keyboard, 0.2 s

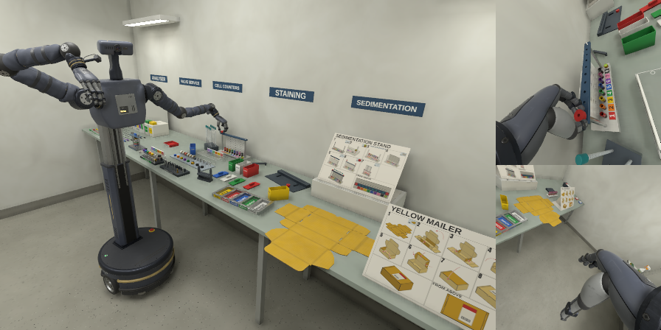R -654 177 1201, 0 100 0, 82 0 -57, 96, tips 15 -12 123, 21 106 124, 4 106 125, -13 107 122, -28 104 102. L -208 578 2306, 0 100 0, -96 0 28, 16, tips 16 -32 124, 24 -63 125, 6 -63 124, -10 -42 56, -22 -42 51. Base. Camera 777, 1 36 93, 100 -2 0

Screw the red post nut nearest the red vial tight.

L> x15 thumb -2 6 3 index 1 -3 1 middle 0 -2 1
